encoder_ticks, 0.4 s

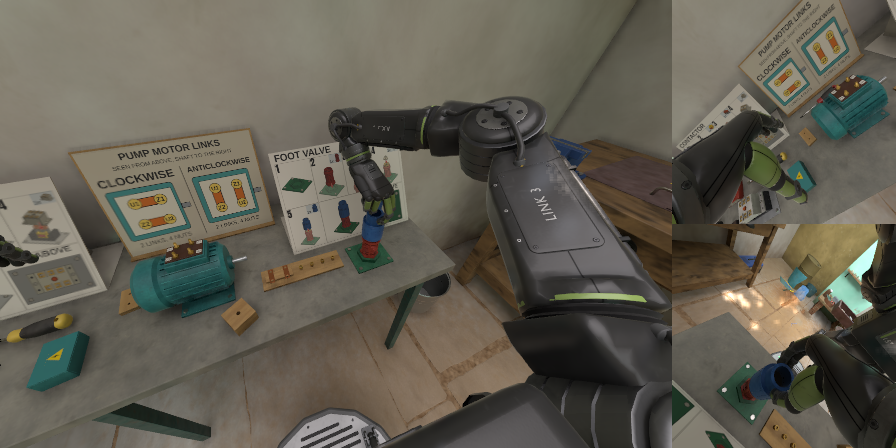R joints 110 25 -123 62 -56 115 12, 490 -259 169, 0 -1 -100, -95 -32 0, 36, tips 14 22 124, 24 72 125, 6 73 125, -10 43 56, -22 42 51. L joints 3 100 18 121 89 -72 36, 407 371 260, 0 0 -100, -100 0 0, 96, tips 15 12 123, 21 -106 124, 4 -106 125, -13 -107 122, -28 -104 102. Torso joints 364. Base. Head -18 43. Camera 101 -24 539, 70 -23 -68, -31 -95 0
3298,2328,654,2752,1412,3361,2182,36,14,22,124,24,72,125,6,73,125,-10,43,56,-22,42,51,2087,3191,2251,3422,3064,1232,2453,96,15,12,123,21,-106,124,4,-106,125,-13,-107,122,-28,-104,102,364,0,0,2048,1840,2533

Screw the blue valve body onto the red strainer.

3277,2390,664,2688,1592,3292,2544,22,15,24,124,24,71,125,6,72,124,-11,44,55,-21,42,50,2088,3190,2250,3422,3063,1232,2453,96,15,12,123,21,-106,124,4,-106,125,-13,-107,122,-28,-104,102,364,0,0,2048,1842,2533
